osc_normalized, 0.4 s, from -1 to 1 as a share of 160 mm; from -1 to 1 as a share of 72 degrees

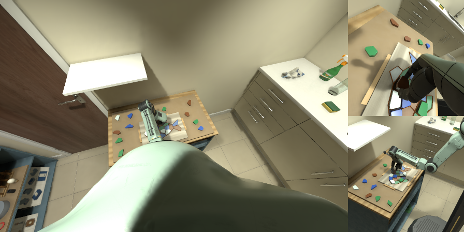R 585 29 76, 2 22 -97, -8 -97 -22, 23, tips 19 27 148, 20 84 150, 8 54 76, -13 51 68. Base. Camera 98 -11 936, 52 -9 -85, -17 -99 0

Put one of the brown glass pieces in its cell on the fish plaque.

[-0.002, -0.004, -0.089, -0.002, -0.006, -0.007, 0.88, 0.000, 0.000, 0.000, 0.000, 0.000, 0.000, 0.000, 0.000, 0.000, 0.000, 0.000, 0.000, 0.000, 0.000, 0.000]
